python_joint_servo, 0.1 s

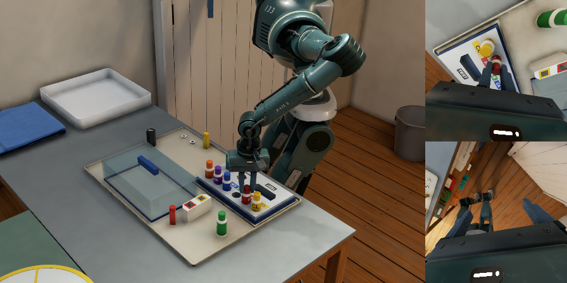R joints -7 118 27 129 123 -86 46, 306 -295 350, 0 0 -100, 0 -100 0, 110. L joints 36 111 -78 118 87 -47 103, 218 508 81, 1 0 -100, 100 5 1, 19. Torso joints 440. Base. Camera 353 1710 985, -2 -85 -53, -100 3 0
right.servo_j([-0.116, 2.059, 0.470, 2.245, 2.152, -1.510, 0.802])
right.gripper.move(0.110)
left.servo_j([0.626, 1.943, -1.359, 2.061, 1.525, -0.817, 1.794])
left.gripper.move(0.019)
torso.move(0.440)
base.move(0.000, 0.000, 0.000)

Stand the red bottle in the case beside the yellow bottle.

left.servo_j([0.625, 1.941, -1.360, 2.061, 1.522, -0.814, 1.797])
left.gripper.move(0.032)
